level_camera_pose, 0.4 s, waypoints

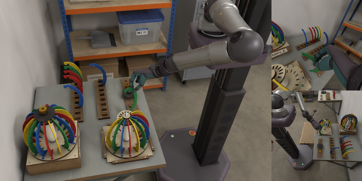R 1 802 887, -40 87 -29, -69 -8 72, 0, tips 15 40 124, 24 54 125, 7 54 125, -10 38 59, -21 40 54. Base. Camera 991, 1 67 74, 100 -1 0
R500700472460587471431492572000t500500500i500500500m500500500r500500500l500500500 B500500500

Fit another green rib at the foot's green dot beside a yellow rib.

R504705451466587465420492559000t502513495i498493497m499493497
